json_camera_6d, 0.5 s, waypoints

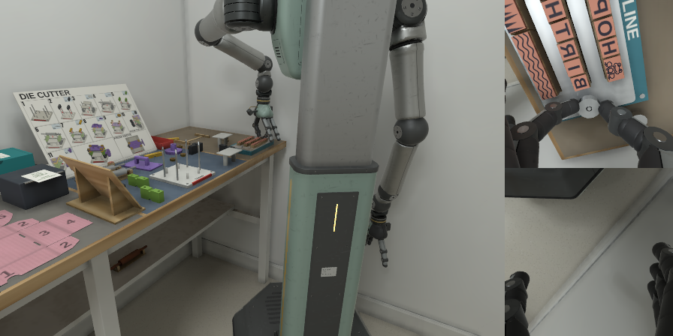R 515 356 1326, 3 94 35, -22 -33 92, 126, tips 0 -75 145, 23 74 147, 0 74 147, -23 74 147. L 44 -151 1451, -3 94 33, -64 -28 72, 19, tips 0 19 144, 23 -88 140, 0 -17 145, -23 -88 141. Base. Camera 1207, 2 -94 -34
{"right": {"position": [0.515, 0.356, 1.326], "rotation": [-0.975, 0.105, -0.195, -0.219, -0.334, 0.917], "gripper": 0.126, "thumb": [0.000, -0.075, 0.145], "index": [0.023, 0.074, 0.147], "middle": [0.000, 0.074, 0.147], "ring": [-0.023, 0.074, 0.147]}, "left": {"position": [0.044, -0.151, 1.451], "rotation": [-0.768, 0.187, -0.613, -0.640, -0.275, 0.718], "gripper": 0.019, "thumb": [0.000, 0.019, 0.144], "index": [0.023, -0.088, 0.140], "middle": [0.000, -0.017, 0.145], "ring": [-0.023, -0.088, 0.141]}, "base": [0.000, 0.000, 0.000]}

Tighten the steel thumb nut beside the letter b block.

{"right": {"position": [0.515, 0.355, 1.326], "rotation": [-0.975, 0.104, -0.195, -0.219, -0.335, 0.916], "gripper": 0.126, "thumb": [0.000, -0.075, 0.145], "index": [0.023, 0.074, 0.147], "middle": [0.000, 0.074, 0.147], "ring": [-0.023, 0.074, 0.147]}, "left": {"position": [0.044, -0.151, 1.451], "rotation": [-0.664, 0.232, -0.710, -0.747, -0.242, 0.619], "gripper": 0.022, "thumb": [0.000, 0.022, 0.144], "index": [0.023, -0.090, 0.139], "middle": [0.000, -0.019, 0.146], "ring": [-0.023, -0.090, 0.140]}, "base": [-0.001, 0.000, 0.000]}
